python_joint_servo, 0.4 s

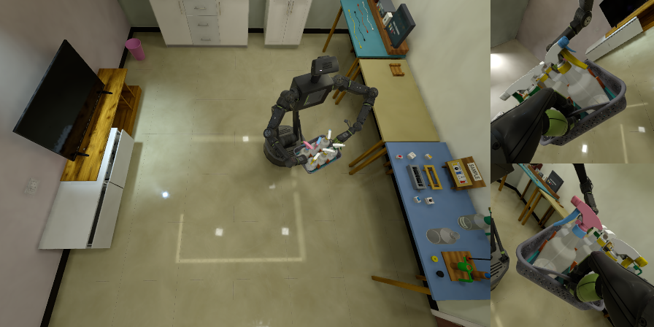R joints 42 42 -37 71 108 -86 -88, 483 -214 897, 2 33 -94, -15 93 32, 0, tips 15 44 123, 24 48 125, 6 45 122, -10 43 56, -22 42 51. L joints 71 60 -97 104 132 -31 -78, 427 139 897, 11 -31 -94, -13 94 -33, 0, tips 16 -48 122, 24 -52 125, 6 -48 124, -10 -43 56, -22 -42 51. Torso joints 460. Base. Camera 936 -928 2482, -35 15 -93, 35 94 2
right.servo_j([0.737, 0.725, -0.646, 1.243, 1.891, -1.495, -1.543])
right.gripper.move(0.000)
right.move_thumb(0.015, 0.044, 0.123)
right.move_index(0.024, 0.048, 0.125)
right.move_middle(0.006, 0.045, 0.122)
right.move_ring(-0.010, 0.043, 0.056)
right.move_little(-0.022, 0.042, 0.051)
left.servo_j([1.233, 1.054, -1.698, 1.808, 2.312, -0.534, -1.353])
left.gripper.move(0.000)
left.move_thumb(0.016, -0.048, 0.122)
left.move_index(0.024, -0.052, 0.125)
left.move_middle(0.006, -0.048, 0.124)
left.move_ring(-0.010, -0.043, 0.056)
left.move_little(-0.022, -0.042, 0.051)
torso.move(0.460)
base.move(0.000, 0.000, 0.000)

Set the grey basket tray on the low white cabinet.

right.servo_j([0.739, 0.726, -0.646, 1.245, 1.892, -1.497, -1.543])
right.move_thumb(0.021, 0.080, 0.101)
right.move_index(0.016, 0.024, 0.111)
right.move_middle(0.004, 0.031, 0.112)
left.servo_j([1.237, 1.054, -1.699, 1.810, 2.310, -0.534, -1.348])
left.move_thumb(0.021, -0.085, 0.097)
left.move_index(0.018, -0.033, 0.114)
left.move_middle(0.003, -0.030, 0.111)
left.move_ring(-0.010, -0.043, 0.055)
left.move_little(-0.021, -0.041, 0.051)
base.move(0.067, -0.027, -0.105)
